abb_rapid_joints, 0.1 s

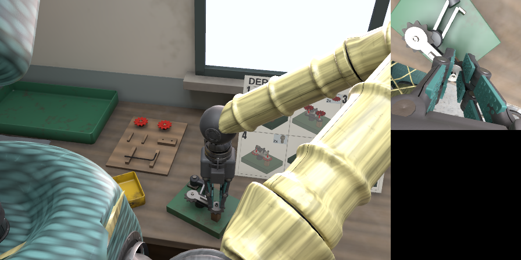R joints 124 40 35 129 -88 -50 -109, 552 -188 97, -1 0 -100, 9 -100 0, 15. Torso joints 663. Camera -182 -251 897, 77 12 -62, 15 -99 -1
MoveAbsJ [123.9,39.5,34.5,129.4,-87.6,-49.8,-109.1], vmax, fine, tool0;
g_MoveTo 15.0;
Set_torso [663.3];

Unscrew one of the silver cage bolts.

MoveAbsJ [123.9,39.5,34.5,129.4,-87.7,-49.8,-108.5], vmax, fine, tool0;
g_MoveTo 21.5;
